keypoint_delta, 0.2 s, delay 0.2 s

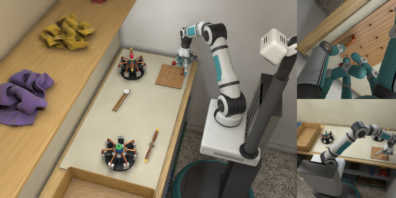R 238 1395 1587, -1 100 -5, -96 0 27, 21, tips 0 -18 147, 112 -36 129, 11 15 147, -11 15 147, 20 7 93. Base. Camera 1487, 0 74 67, 100 0 0

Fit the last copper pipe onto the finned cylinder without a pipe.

R499499498495501501504501499t500499500i499501500m500500500r500500500l500500501 B500500500
